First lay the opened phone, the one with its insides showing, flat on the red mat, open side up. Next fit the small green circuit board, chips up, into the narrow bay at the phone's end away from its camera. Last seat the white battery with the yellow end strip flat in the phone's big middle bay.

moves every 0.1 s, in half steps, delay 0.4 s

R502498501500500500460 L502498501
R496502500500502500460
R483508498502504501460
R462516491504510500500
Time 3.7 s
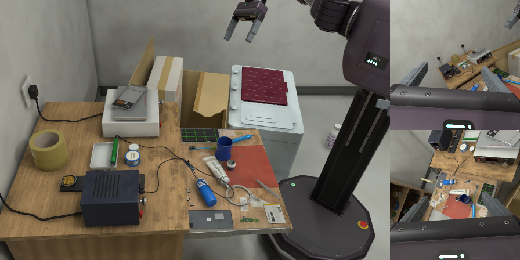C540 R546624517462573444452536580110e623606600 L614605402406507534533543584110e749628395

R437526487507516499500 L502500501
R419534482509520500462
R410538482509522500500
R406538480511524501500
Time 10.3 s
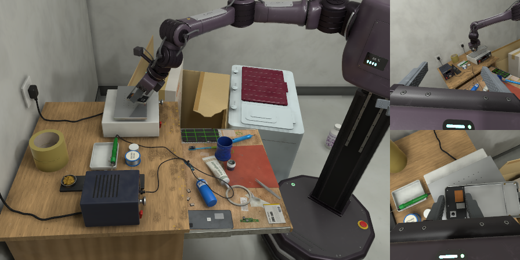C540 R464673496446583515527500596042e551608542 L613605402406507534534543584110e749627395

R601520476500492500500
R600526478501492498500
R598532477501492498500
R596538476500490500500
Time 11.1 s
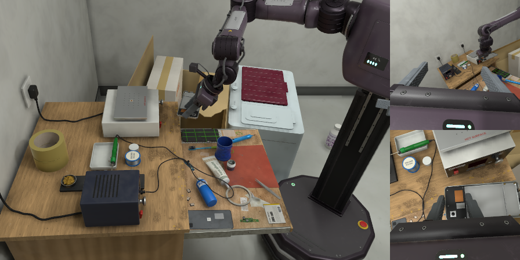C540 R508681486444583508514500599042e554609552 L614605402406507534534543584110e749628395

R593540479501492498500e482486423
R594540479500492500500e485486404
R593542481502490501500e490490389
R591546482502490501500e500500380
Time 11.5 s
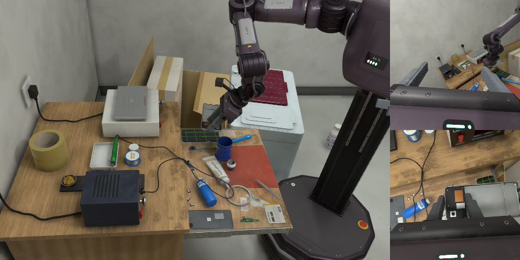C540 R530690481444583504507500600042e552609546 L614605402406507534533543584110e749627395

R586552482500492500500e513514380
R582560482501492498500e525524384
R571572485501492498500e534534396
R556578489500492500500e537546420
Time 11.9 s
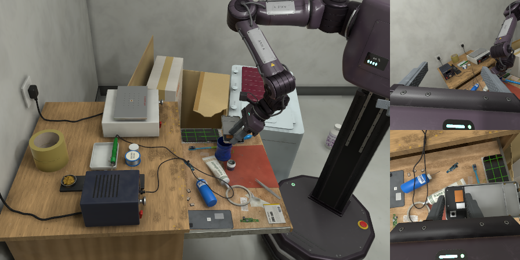C540 R550700476444583500500500600042e549606525 L614605402406507534533542584110e749627395

R540572492500494500500e530548450
R529558497
R521540499498498499500
R513524500e507526504
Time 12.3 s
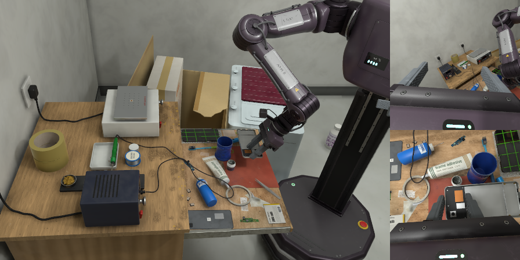C540 R567714472444583496493500600042e554611500 L614605402406507534533542584110e749627395

R506510501e500516509
hold
hold
hold
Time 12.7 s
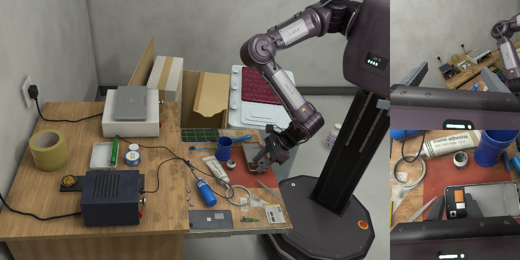C540 R574727470444582494490500600042e560621492 L614605402406507534533542584110e749627395

hold
hold
R501498503
R500498504
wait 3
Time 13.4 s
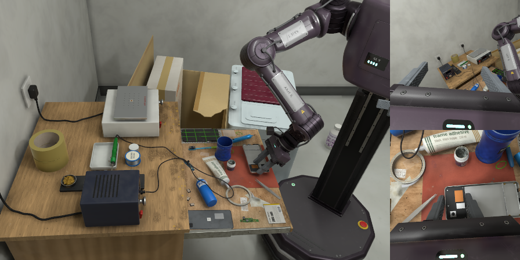C540 R575728470444582494490500599042e560623493 L614605402406507534533542584110e749627395

R502500501
R502504501
R501506503
R501506503
R501506503
R501508503
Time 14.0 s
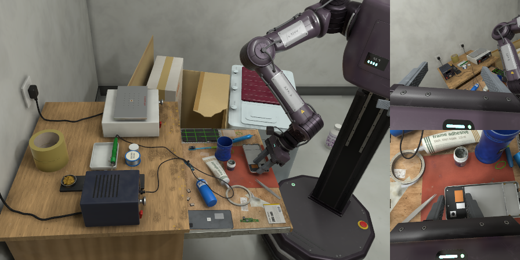C540 R575728470444582494490500599042e560623493 L614605402406507534533542584110e749628395

R500508500
R500508500
R501498503
hold
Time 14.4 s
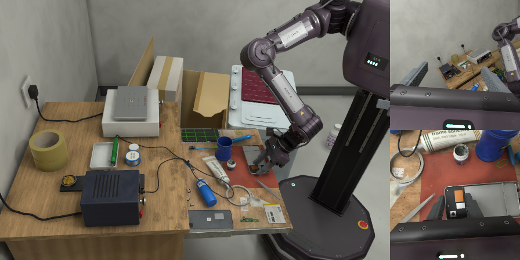C540 R575730470444582494490500599042e561624493 L614605402406507534533542584110e749628395

hold
hold
hold
hold
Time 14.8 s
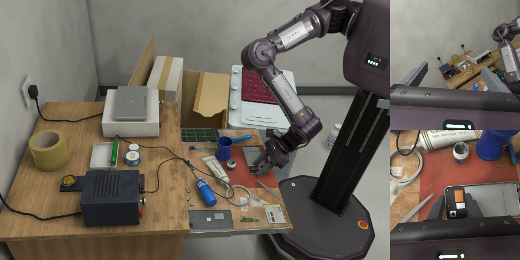C540 R575731470444582494490500599042e561624493 L614605402406507534533543584110e749628395

R500500500500500500513
hold
hold
hold
hold
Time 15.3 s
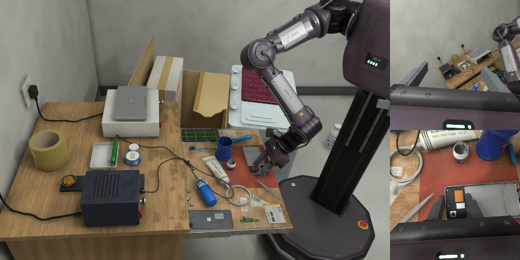C540 R575731470444582494490500599042e561624493 L614605402406507534533542584110e749628395

hold
R501488503
R500474500
R495456484
R490442468501500498487e496456487
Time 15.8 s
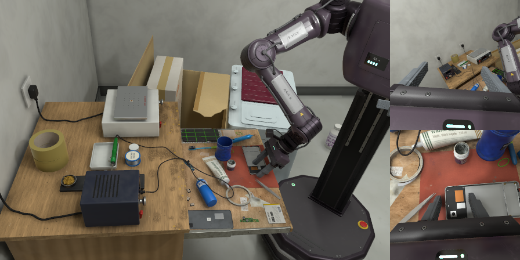C540 R575731470444582494490500599055e561624493 L614605402406507534533542584110e749628395

R487440448e502438467
R481444429e508434459
R477462415500502500500
R476480408
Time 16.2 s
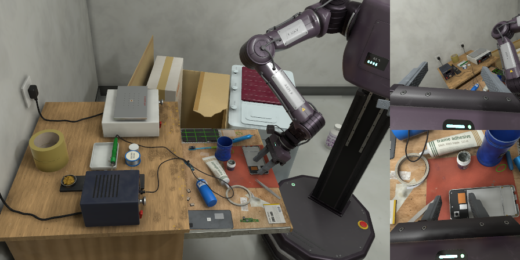C540 R574724467444583494490500599055e560621493 L614605402406507534533542584110e749628395

R476492408
R474500407499500497500
R476514408
R476524413
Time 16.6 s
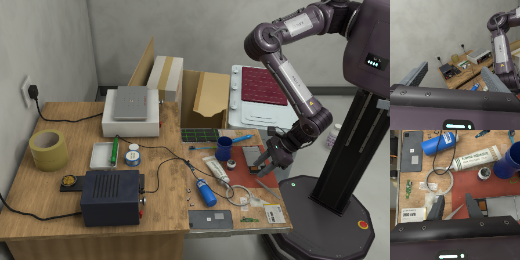C540 R570714450444583495491500600042e561609486 L614605402406507534533542584110e749628395

R479532424
R484536440498502499500
R489530460
R493520478
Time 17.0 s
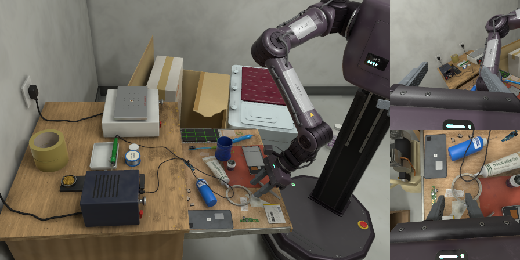C540 R564716429446584496491499600042e566610479 L614605402406507534533542584110e749628395

R498510495
R499502502
hold
hold
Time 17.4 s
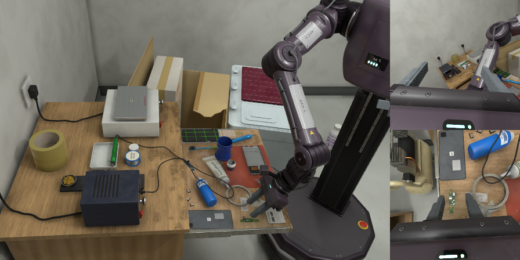C540 R561723417446584496492500600042e574616472 L614605402406507534533542584110e749628395

R495504502500500500479
R487512502
R480520503499500502500
R478524502
R486520502
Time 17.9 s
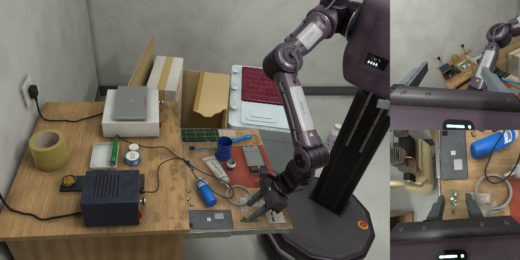C540 R561724416446584496492500600042e575618472 L614605402406507534533542584110e749628395

R492514503
R496514503
R498512504
R499506502
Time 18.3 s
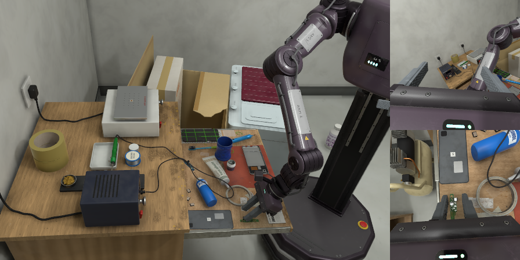C540 R557728416445584496492500600021e575620472 L614605402406507534533542584110e749628395

hold
hold
R501498503500500500485
hold
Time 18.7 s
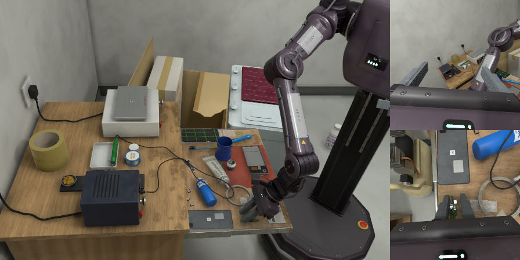C540 R556732416445584496492500600021e577622472 L614605402406507534533542584110e749628395

hold
hold
hold
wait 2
R498492504500500500497
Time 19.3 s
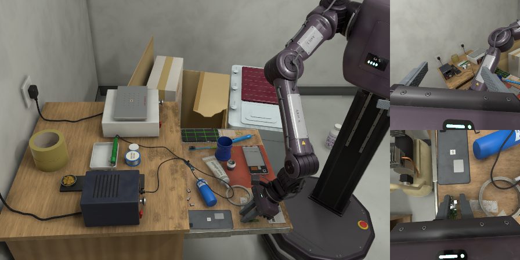C540 R555732416445584496492500600011e577623472 L614605402406507534533542584110e749628395

R500484504500500500497
R501472503498500499497
R501466503500500500497
R499472502500500500497
R499482502500500500497
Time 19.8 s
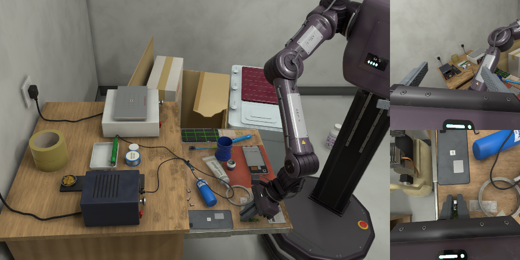C540 R555731416445584496492500600008e576622472 L614605402406507534533542584110e749628395

R500490504500500500497
R501496503500502500497
R499498502500500500497
R502498501500500500497
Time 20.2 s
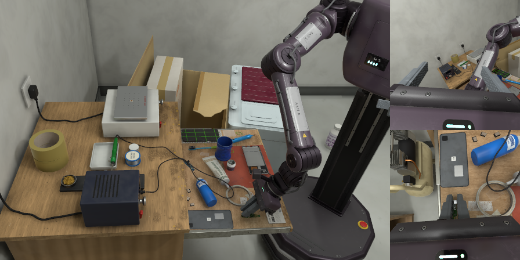C540 R555725416445584495492500600008e574618473 L614605402406507534533542584110e749628395

R500496504500500500497
R501490512500500500497
R501480523
R506468544
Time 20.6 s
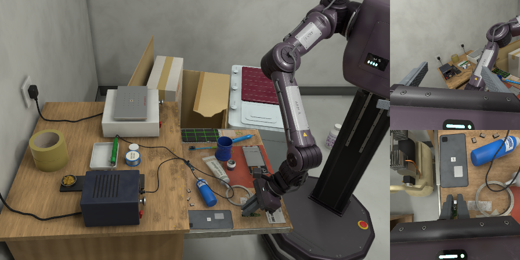C540 R555724416445584496492500600008e573618473 L614605402406507534533542584110e749628395

R509460568
R511462587e454468548
R513472600500500500500e457470552
R515484605500498500500e462480555
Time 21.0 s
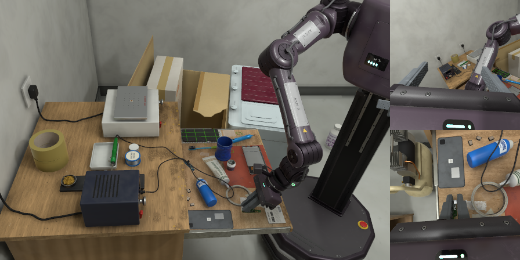C540 R556721420445584496492500600008e571616474 L614605402406507534533542584110e749628395

R515492605e468488553
R515496605
R515498605
R516502608
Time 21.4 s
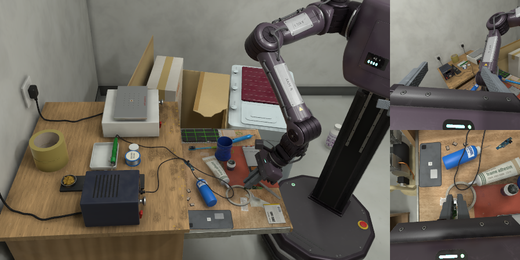C540 R559714439445584495491501600008e561609485 L614605402406507534533542584110e749627395

R516502608
R515504605e483500554
R516510603500498500500e486510570
R516524599e485528598
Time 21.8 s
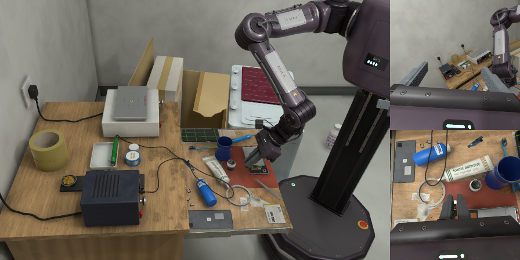C540 R562713462445584495491500600008e555607498 L614605402406507534533542584110e749628395

R514536593500500500497e494532610
R509546573500500500497e500516581
R508548549e504504536
R506536528e501498507
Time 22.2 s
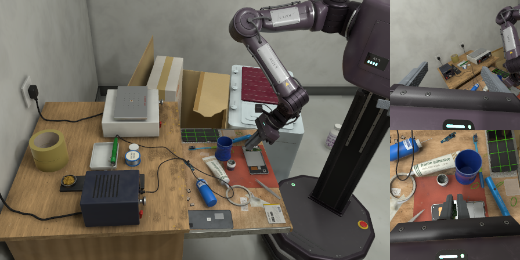C540 R566715485446584494490500599008e551608512 L614605402406507534533542584110e749628395

R503522515e500496496
R503510506e503500495
hold
hold
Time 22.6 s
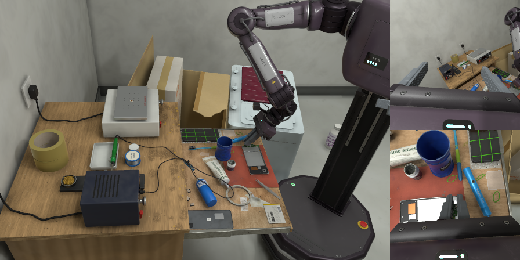C540 R567725500445584495490500600008e550613529 L614605402406507534533543584110e749628395

hold
R500504500
R500508500e503506504
R502510501e503510508
R502510501e502508505
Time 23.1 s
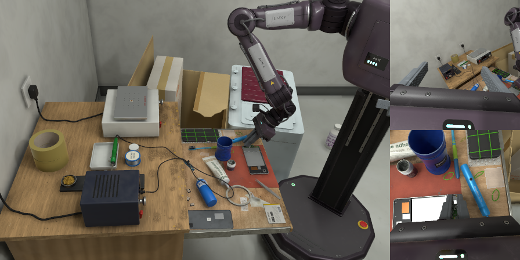C540 R568727501446584494490500599008e550613529 L614605402406507534533542584110e749628395

R502508501e503506504
R502506501500498500510e502504505
R500504500500498500508e501502503
R499500502500500500500e500500500
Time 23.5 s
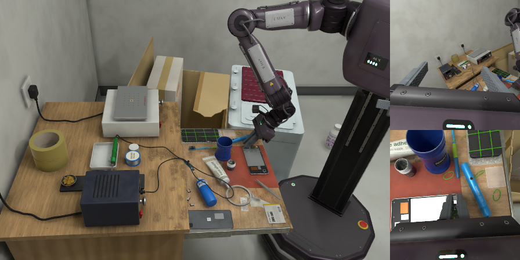C540 R568729501446584494490500600008e550614529 L614605402406507534533542584110e749628395

hold
hold
hold
hold
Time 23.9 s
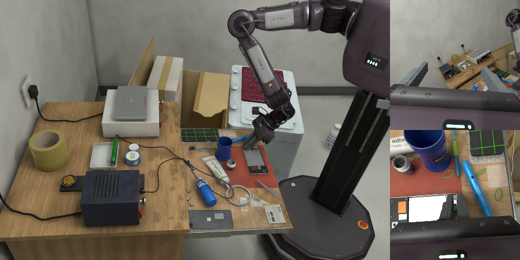C540 R568731501446584494489500599008e551615530 L614605402406507534533542584110e749628395

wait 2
R502486501
R501474498
R502470492500494500500e499484520
R506474488500486500500e499480527
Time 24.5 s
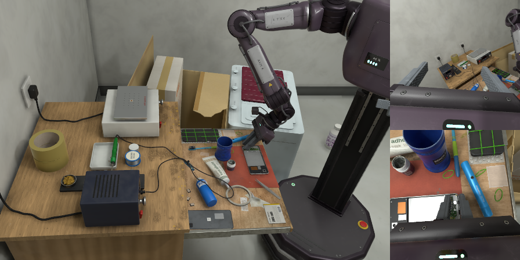C540 R568731501446584494489500599017e551615530 L614605402406507534533542584110e749628395

R508476484500482500540e506484562
R505472478500478500540e516490585
R504466471499474502540e517490575
R504464462499470502540e516494551
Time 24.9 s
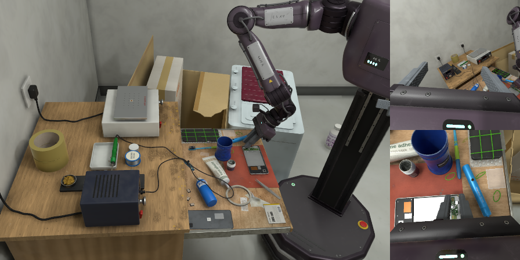C540 R568726500446584493487500599016e550613533 L614605402406507534533542584110e749628395

R508468446497466501540e509500525
R512474434497464501532e503504506
R511482440499462502500e503506504
R511490449499462502500e504506509
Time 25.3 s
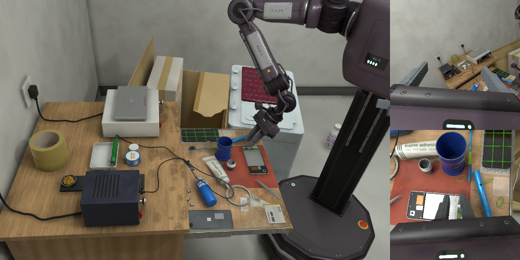C540 R569720495448584485471500596028e553610549 L614605402406507534533543584110e749628395

R512494452498462499500e505508507
R512494452498464499500e503506504
R514496448500464500500e503514499
R514498444499462502500e499514493
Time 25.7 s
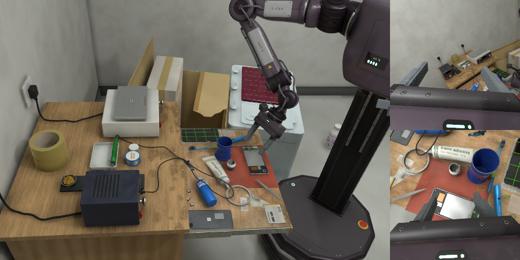C540 R571714482453583471447500585074e555610553 L614605402406507534533542584110e749628395

R515498442497462501500
R515498442498464499500
R515500442500464500500
R515502445500462500500
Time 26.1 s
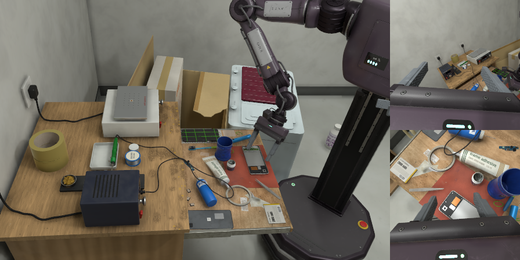C540 R573713470463583459425500566074e556612554 L614605402406507534533543584110e749628395

R514502448498464499500
R513504453498464499500
R514508451500464500500
R514512447500464500500
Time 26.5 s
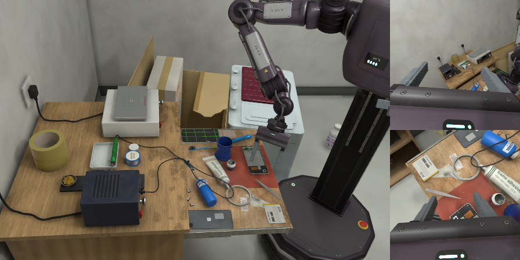C540 R576714457476583449409500542074e554614548 L614605402406507534533542584110e749628395

R516522436500468500500
R516530431500474500500
R514526448498482499500
R508518472497490501500
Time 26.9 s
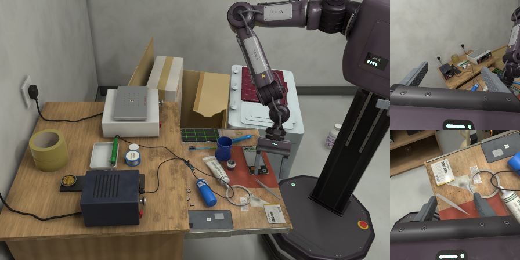C540 R579715445492583444401500515074e552615540 L614605402406507534533543584110e749628395

R504508493499496502500
R502502501500498500500
hold
hold
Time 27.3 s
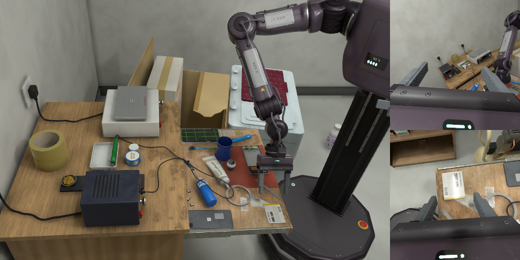C540 R582721431504582444400500494074e551619526 L614605402406507534533542584110e749628395

R501506494500500500497
R502514488e502506474
R503524481
R503528477
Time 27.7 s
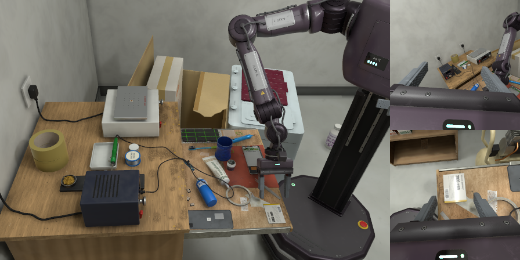C540 R583722430505582443400500492074e552619524 L614605402406507534533543584110e749627395

R504524484
R502516492
R501514498
R500512500
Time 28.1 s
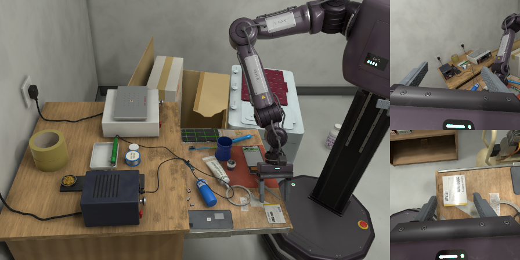C540 R583726427505582443400500492074e552621520 L614605402406507534533542584110e749628395

R500506500
hold
hold
R501498503500500500479
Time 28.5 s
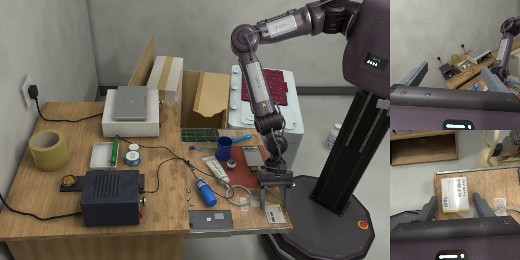C540 R583730425505582443400500492071e553624516 L614605402406507534533542584110e749628395

hold
hold
hold
hold
hold
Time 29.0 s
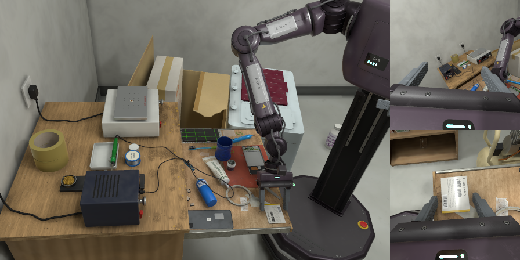C540 R583731424505582443400500492071e554625516 L614605402406507534533542584110e749628395

R500496500500500500492
R500490500
R502478501
R501468503
R501468503
